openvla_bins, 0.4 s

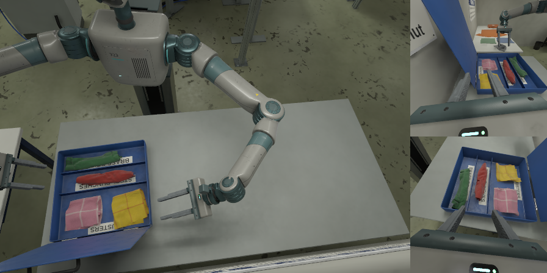R -676 167 1039, 58 27 77, 18 88 -44, 80. L -146 253 883, -90 33 28, -23 -92 33, 51. Base. Camera 2045, 4 -45 -89

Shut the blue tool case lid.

128 128 128 128 128 128 160 126 155 91 141 104 128 90 128 128 128
